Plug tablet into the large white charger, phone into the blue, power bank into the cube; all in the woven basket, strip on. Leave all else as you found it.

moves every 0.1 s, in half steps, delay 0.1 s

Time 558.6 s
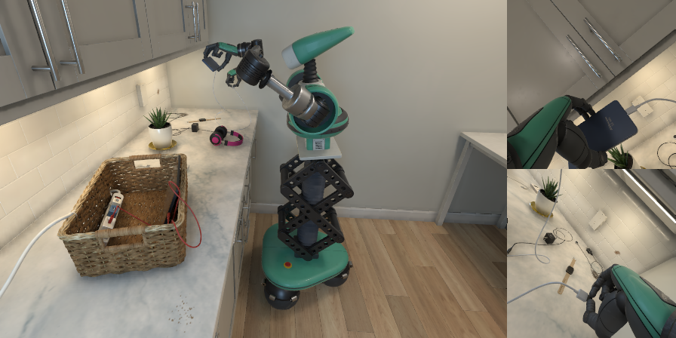C528 R464598712482598503405483473000t517535606i519554608m506544569r490541561l478540555e554608699 L450544603429571505570571493065t515495624i524415625m506415625r490457556l478458551e498539513

R506432495504528522500 L505488497501500502500
R506430495504526522500 L505488496500500504500
R506424493505526524500 L505486496
R506416493506522526500 L505486497
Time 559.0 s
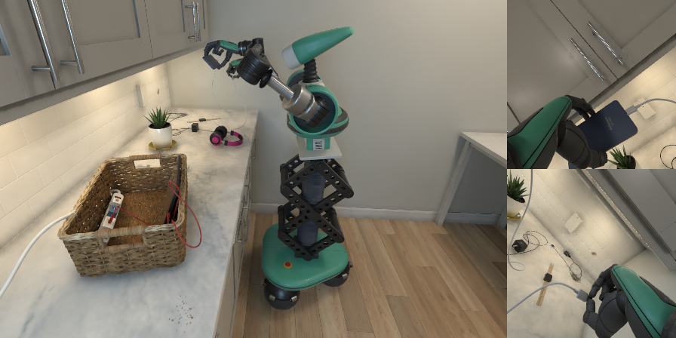C528 R464581711466593512406466494000t517535606i519554608m506544569r490541561l478540555e555607699 L451542602428569505568573493065t515495624i524415625m506415625r490457556l478458551e498538513

R506412493506518528500 L505488497501500502500
R506412493508510527500 L505488497
R506412493507502525500 L506488493501500502500
R506410495509498524500 L502492477e508496474
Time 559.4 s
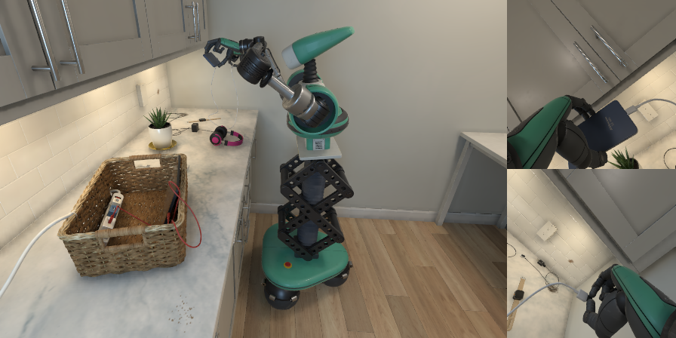C528 R465562710450584521414448502000t517535606i519554608m506544569r490541561l478540555e554603701 L452539601427568505568573493065t515495624i524415625m506415625r490457556l478458551e499537512

R505416496508496523500 L499496454
R504446494505496515500 L495498423501500502500
L493500400
R499498498501500502500 L492500391e524528396
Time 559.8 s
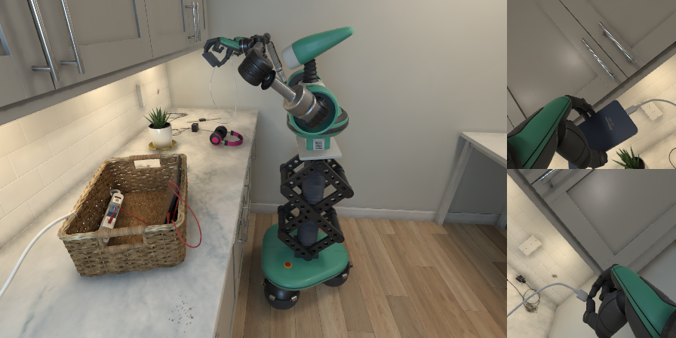C528 R465548710439576524422438498000t517535606i519554608m506544569r490541561l478540555e554598702 L451539592426567506567574493065t515495624i524415625m506415625r490457556l478458551e500538503

L492500391e534530398
L492500393e540536402
L493500395e545544406
L493498395e552546412
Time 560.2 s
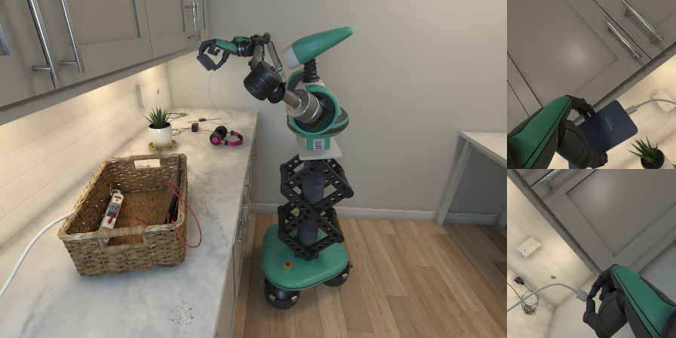C528 R465547709439575524422437497000t517535606i519554608m506544569r490541561l478540555e554598702 L449539566426567506567574493065t515495624i524415625m506415625r490457556l478458551e509548477

L492500393e557550418
L492500393e563550427
L492500393e568552433
L492500393e572554440
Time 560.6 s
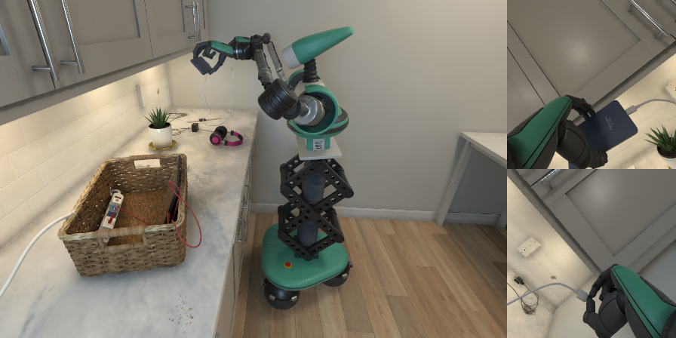C528 R465547709439575524422437497000t517535606i519554608m506544569r490541561l478540555e554598702 L448539547426567506567574493065t515495624i524415625m506415625r490457556l478458551e519556464

L492498398499500503500e570550452
L494500417
L496500440
L496498469
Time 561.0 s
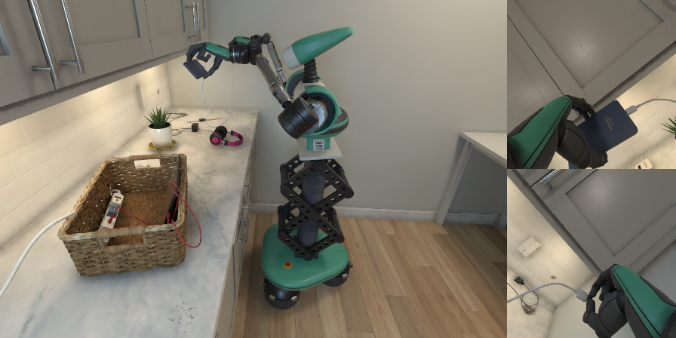C528 R465547709439575524422437497000t517535606i519554608m506544569r490541561l478540555e554598702 L446540524425566505566575493065t515495624i524415625m506415625r490457556l478458551e535568453

hold
hold
hold
hold
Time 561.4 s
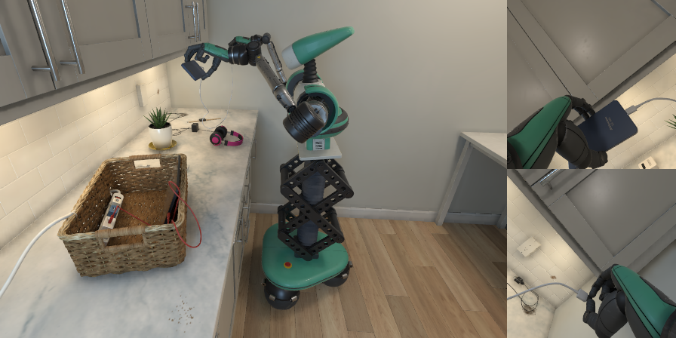C528 R465547709439575524422437497000t517535606i519554608m506544569r490541561l478540555e554598702 L446540521425566505566575493065t515495624i524415625m506415625r490457556l478458551e536568453

hold
hold
L503498501
hold
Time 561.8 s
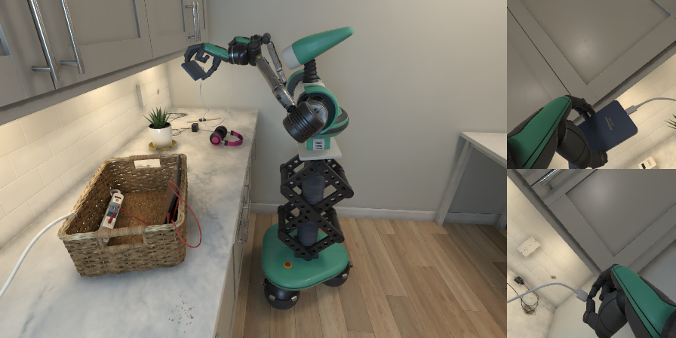C528 R465547709439575524422437497000t517535606i519554608m506544569r490541561l478540555e554598702 L446540521425566505566575493065t515495624i524415625m506415625r490457556l478458551e535568453

hold
hold
hold
hold
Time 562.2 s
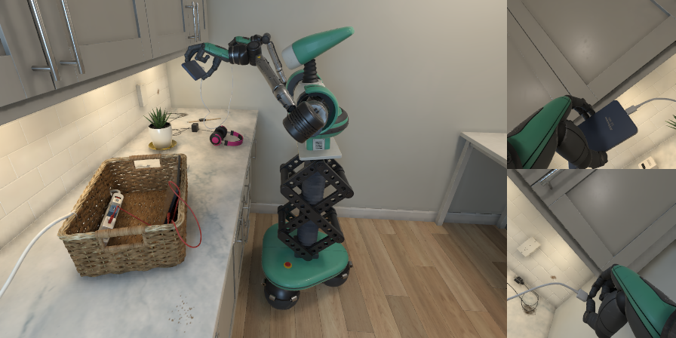C528 R465547709439575524422437497000t517535606i519554608m506544569r490541561l478540555e554598702 L446540522425566505566575493065t515495624i524415625m506415625r490457556l478458551e535568453

hold
hold
hold
hold
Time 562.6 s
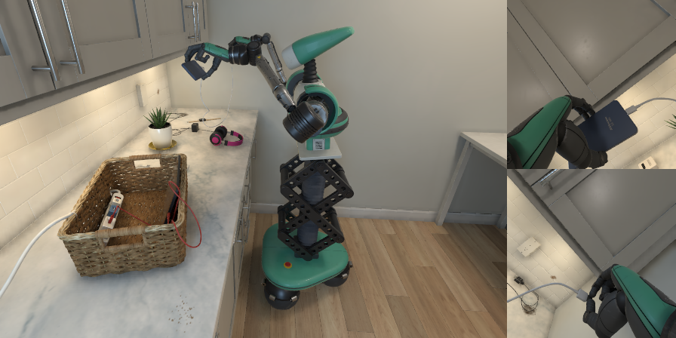C528 R465547709439575524422437497000t517535606i519554608m506544569r490541561l478540555e554598702 L446540522425566505566575493065t515495624i524415625m506415625r490457556l478458551e535568453

hold
hold
hold
hold
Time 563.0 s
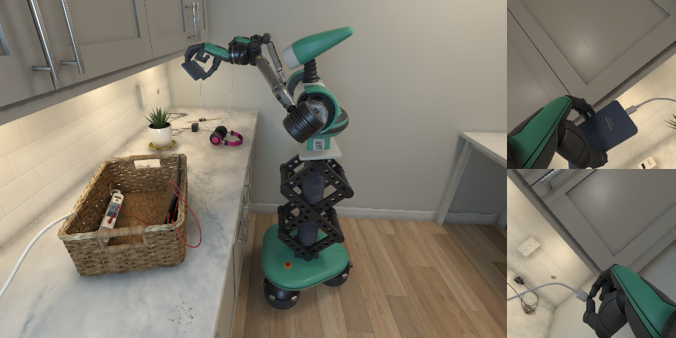C528 R465547709439575524422437497000t517535606i519554608m506544569r490541561l478540555e554598702 L446540522425566505566575493065t515495624i524415625m506415625r490457556l478458551e535568453

hold
hold
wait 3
R485508509503500505500 L488512499502500504500
R467516520502498510500 L472524497501500506500
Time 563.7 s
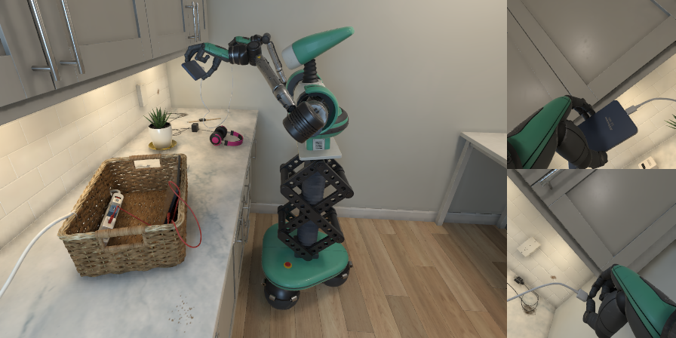C528 R465547709439575524422437497000t517535606i519554608m506544569r490541561l478540555e554598702 L446540522425566505566575493065t515495624i524415625m506415625r490457556l478458551e535568453

R458522524503496512500 L463532497501500506500
R458522524503496512500 L463530497502500508500
R460522523505496511500 L468528497502502508500
R462518522506496513500 L470528496502502508500
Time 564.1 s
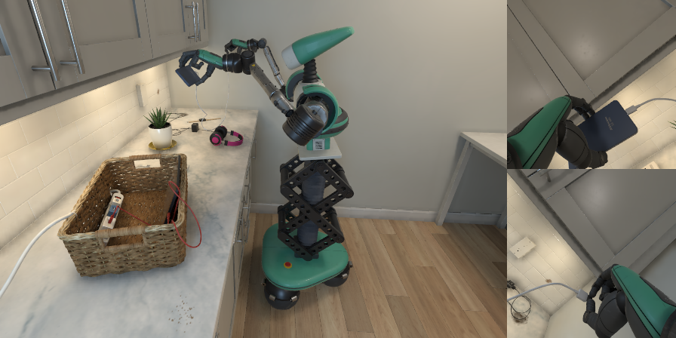C528 R456552714432569524428431494000t517535606i519554608m506544569r490541561l478540555e551605700 L438546521422562506562579493065t515495624i524415625m506415625r490457556l478458551e535571452

R462518522504498514500 L467528495500500509500
R462520522503498512500 L465530496500500509500
R461522525503496512500 L466530498502500508500
R461520525504496514500 L466528498502500508500
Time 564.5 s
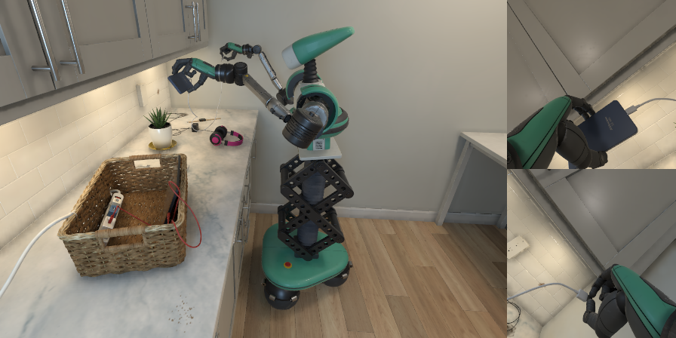C528 R447556719426562525434425490000t517535606i519554608m506544569r490541561l478540555e549609697 L431552520418557506557582493065t515495624i524415625m506415625r490457556l478458551e534573452

R460520523504498514500 L468528497502500508500
R464518521503498512500 L470526496501500506500
R477510513503498507500 L481516498500500504500
L494506501
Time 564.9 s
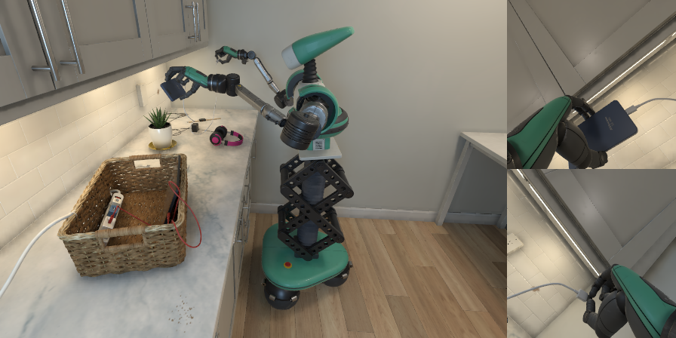C528 R439560723421556524440421487000t517535606i519554608m506544569r490541561l478540555e546611696 L424558520416553507553585494065t515495624i524415625m506415625r490457556l478458551e533575453

hold
hold
hold
hold
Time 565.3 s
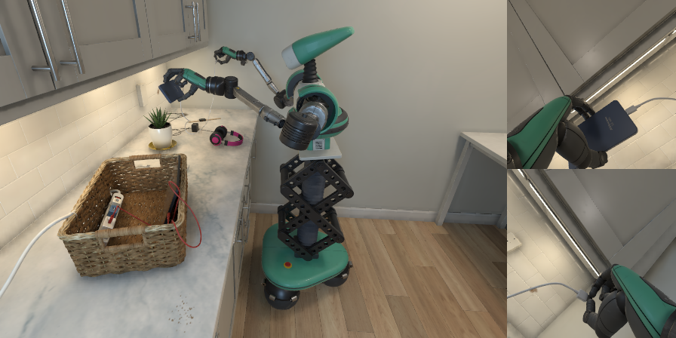C528 R438560724420554525441420486000t517535606i519554608m506544569r490541561l478540555e546611695 L424559520415552506552585494065t515495624i524415625m506415625r490457556l478458551e532575453

hold
hold
hold
hold
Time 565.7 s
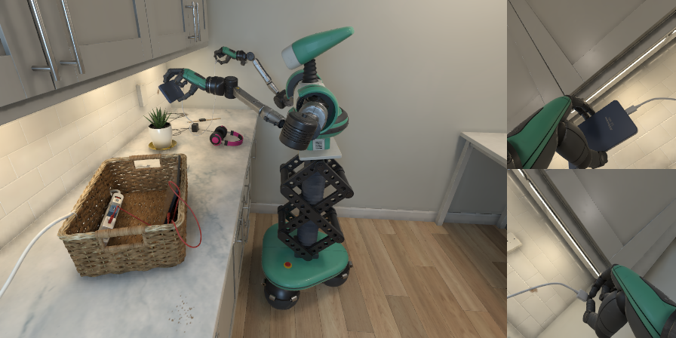C528 R438560724420555525441420486000t517535606i519554608m506544569r490541561l478540555e546611695 L423559520415553506552585494065t515495624i524415625m506415625r490457556l478458551e532575453

hold
hold
hold
hold
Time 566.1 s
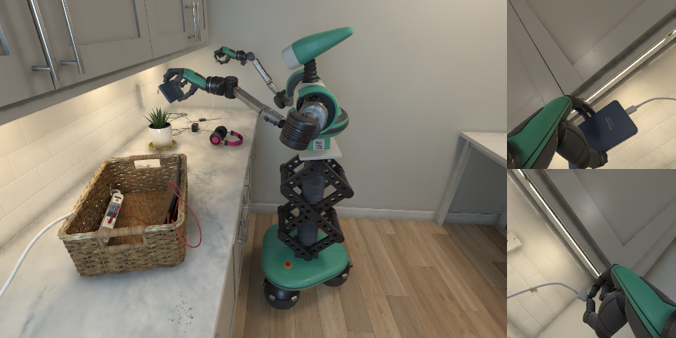C528 R438560724420555525441420486000t517535606i519554608m506544569r490541561l478540555e546611695 L423559520415553506552585494065t515495624i524415625m506415625r490457556l478458551e532575453

L502498499
hold
B500502500
B500506500
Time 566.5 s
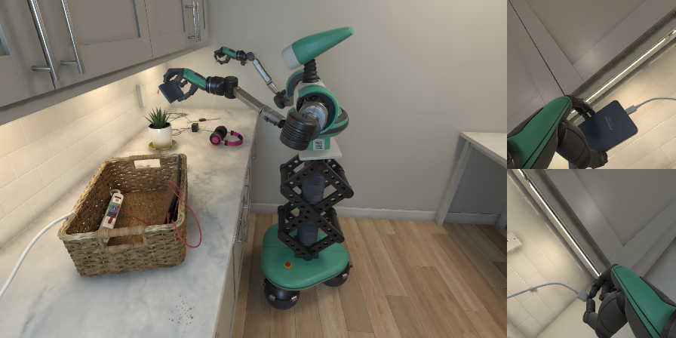C528 R438560724420555525441420486000t517535606i519554608m506544569r490541561l478540555e546611695 L424559519415553506552585494065t515495624i524415625m506415625r490457556l478458551e532575453

B500512500
R500498496 B500518500
B500524500
B500529500
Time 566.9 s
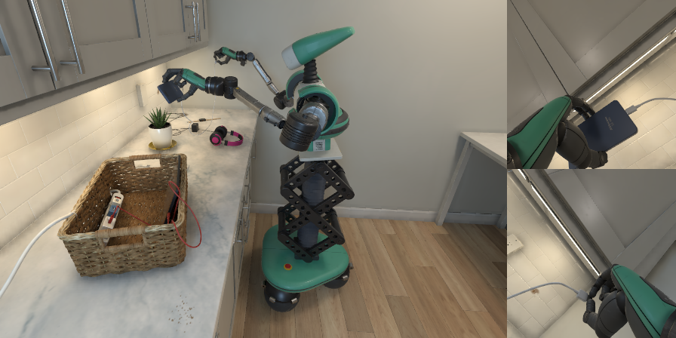C528 R438560719420555524441420486000t517535606i519554608m506544569r490541561l478540555e545611688 L423559514415553506552585493065t515495624i524415625m506415625r490457556l478458551e532575446

B500533500
B500538500
B500543500
B500547500
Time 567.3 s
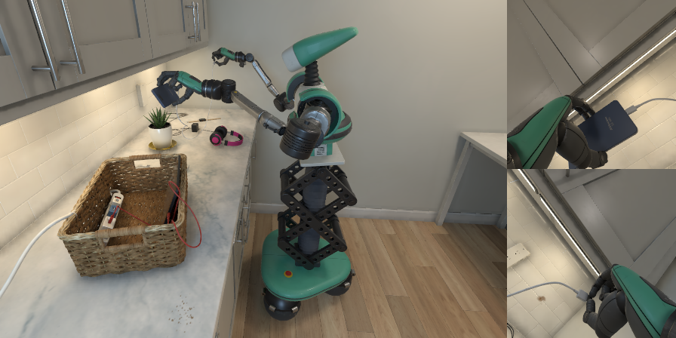C528 R437560706420555524441420486000t517535606i519554608m506544569r490541561l478540555e544611677 L422559502415553506552585494065t515495624i524415625m506415625r490457556l478458551e531575435

B500550500
B500554500
B500557500
B500560500
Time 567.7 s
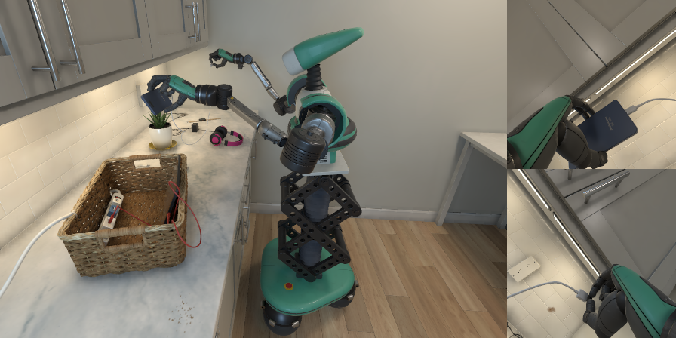C528 R435560682420555524441420486000t517535606i519554608m506544569r490541561l478540555e542611650 L420559477415553506552585494065t515495624i524415625m506415625r490457556l478458551e529575407

B500562500
B500564500
B500565500
B500566500
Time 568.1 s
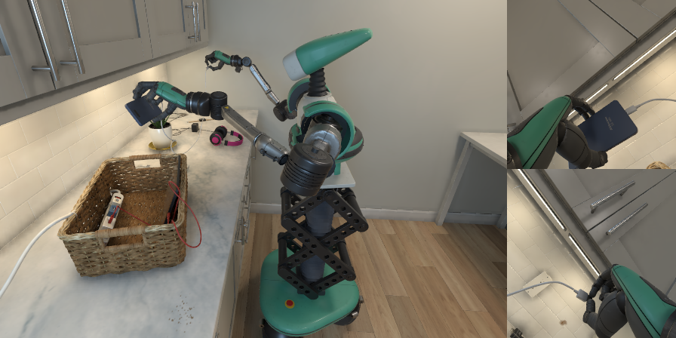C528 R433560655420555524441420486000t517535606i519554608m506544569r490541561l478540555e540611623 L419559450415553506552585494065t515495624i524415625m506415625r490457556l478458551e527575380

B500566500
B500566500
B500566500
B500565500
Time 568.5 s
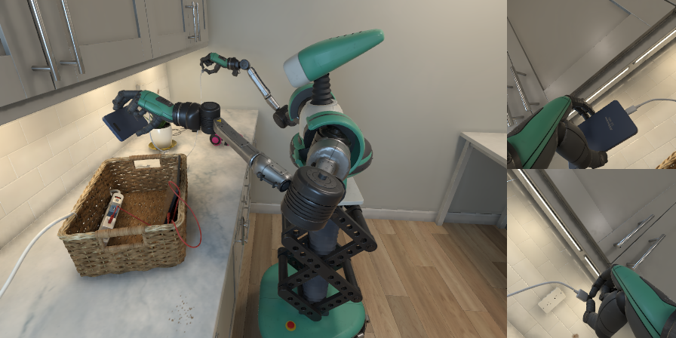C528 R431560627420555525441420486000t517535606i519554608m506544569r490541561l478540555e538611595 L416559422415553506552585494065t515495624i524415625m506415625r490457556l478458551e525575352

B500563500
B500561500
B500559500
B499556500
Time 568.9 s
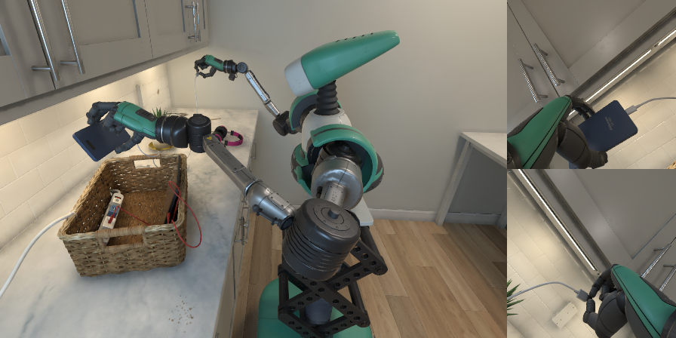C528 R429560600420555525441420486000t517535606i519554608m506544569r490541561l478540555e537611568 L415559395415553506552585494065t515495624i524415625m506415625r490457556l478458551e523575326

B499553500
B500549500
B500545500
B500540500
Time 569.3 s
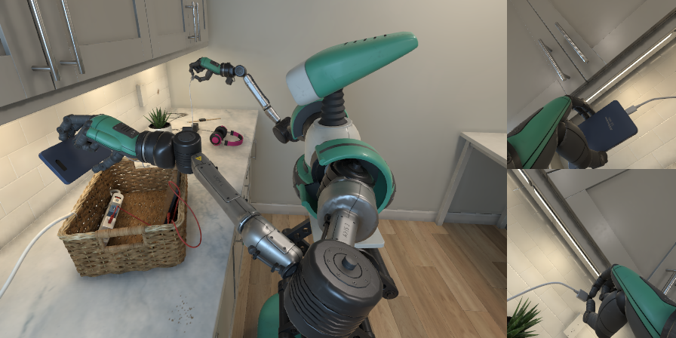C528 R428560580420554525441420485000t517535606i519554608m506544569r490541561l478540555e536611552 L414559376415552506552585494065t515495624i524415625m506415625r490457556l478458551e522575309

B500536500
B500531500
B500526500
B500521500
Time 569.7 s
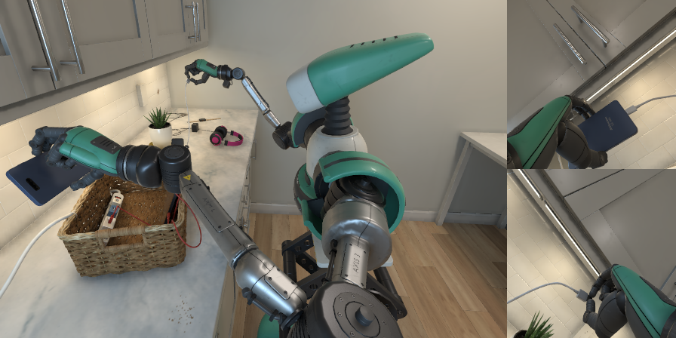C528 R427560564420555525441420486000t517535606i519554608m506544569r490541561l478540555e534611536 L412559360415553506552585494065t515495624i524415625m506415625r490457556l478458551e521575294

B500515500
B500510500
hold
hold
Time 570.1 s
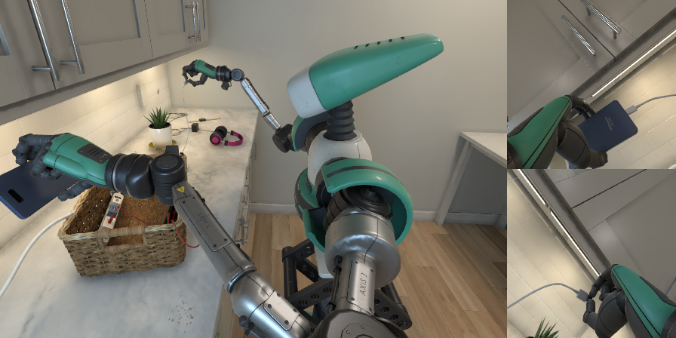C528 R426560557420555525441420486000t517535606i519554608m506544569r490541561l478540555e534611529 L412559353415553507552585494065t515495624i524415625m506415625r490457556l478458551e520575286

hold
hold
hold
hold
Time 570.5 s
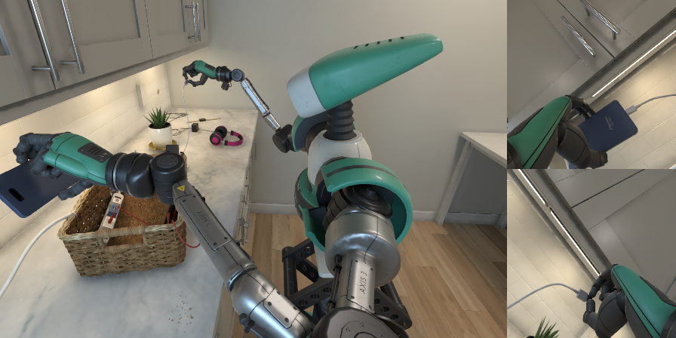C528 R427560558420555524441420486000t517535606i519554608m506544569r490541561l478540555e534611529 L412559354415553506552585494065t515495624i524415625m506415625r490457556l478458551e520575287

hold
hold
hold
hold
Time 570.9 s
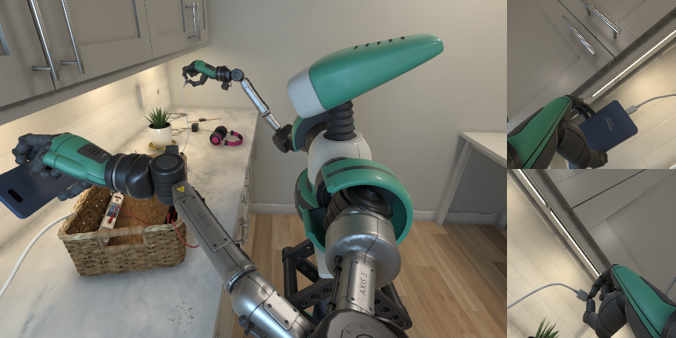C528 R426560558420555525441420486000t517535606i519554608m506544569r490541561l478540555e534611529 L412559353415553506552585494065t515495624i524415625m506415625r490457556l478458551e520575287

hold
R514480483497500499500
R525460469495500498500
R532448461493500499500 Lt501472497m499512497
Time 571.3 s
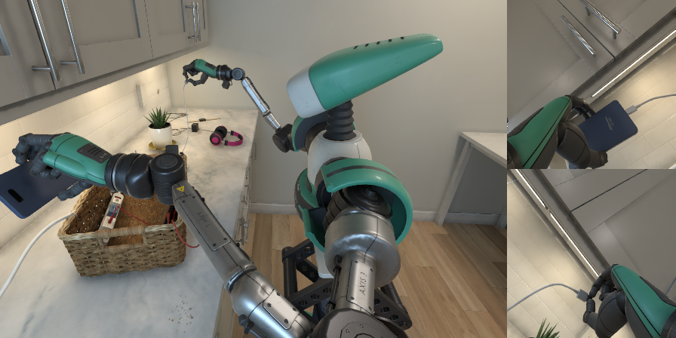C528 R428558555420555524441420487000t517535606i519554608m506544569r490541561l478540555e534611529 L412559353415553506552585494065t515495624i524415625m506415625r490457556l478458551e520575287

R532450459493500499500
R530452460493500499500
R526454457493500499500
R524458451492500497500
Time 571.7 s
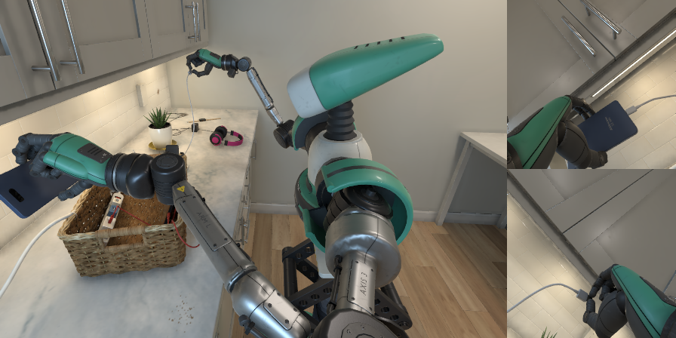C528 R435546545421557521440420491000t517535606i519554608m506544569r490541561l478540555e535606532 L412559353415553506552585494065t515495624i524415625m506415625r490457556l478458551e520575287

R521462446492500497500
R514468440493500499500
R508476437493500499500
R503484435493500499500
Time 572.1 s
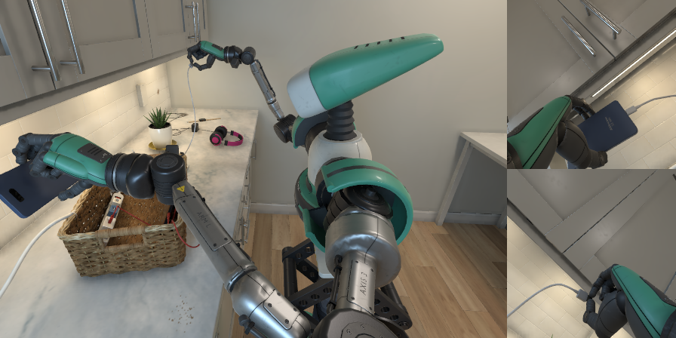C528 R438540535422559518439421495000t517535606i519554608m506544569r490541561l478540555e535602533 L412559353415552506552585494065t515495624i524415625m506415625r490457556l478458551e520575287

R498490435494500501500
R496494434494500501500e483492497
R496496434493498499500
R495496432495498498500
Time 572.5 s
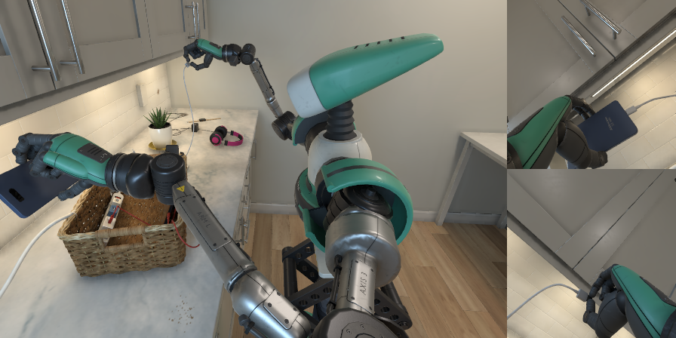C528 R438538520422560516439421499000t517535606i519554608m506544569r490541561l478540555e533599533 L412559353415552506552585494065t515495624i524415625m506415625r490457556l478458551e520575287

R493496433496500500500
R494496435496500500500
R494496435493500499500
R493496433493500499500
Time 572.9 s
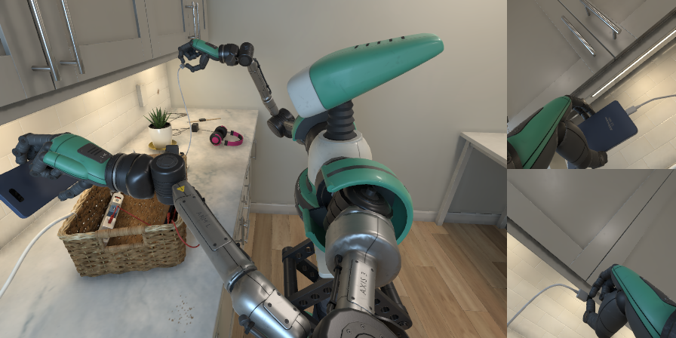C528 R436537504422562513438422503000t517535606i519554608m506544569r490541561l478540555e526595532 L412559353415553506552585494065t515495624i524415625m506415625r490457556l478458551e520575287

R493496433496500500500
R493496433496500500500
R495496436495500498500
R499496459
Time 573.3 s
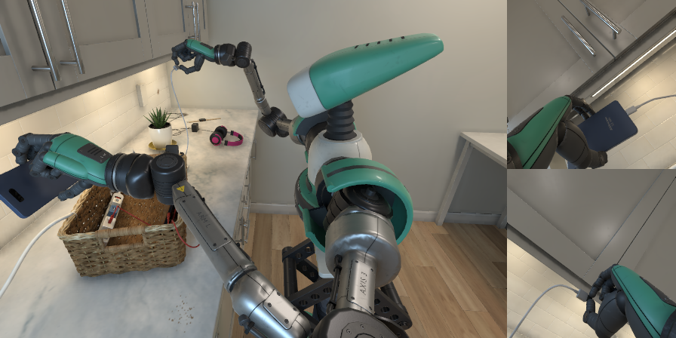C528 R435537490423563511438422506000t517535606i519554608m506544569r490541561l478540555e516593527 L412559353415553506552585494065t515495624i524415625m506415625r490457556l478458551e520575287

hold
hold
hold
hold
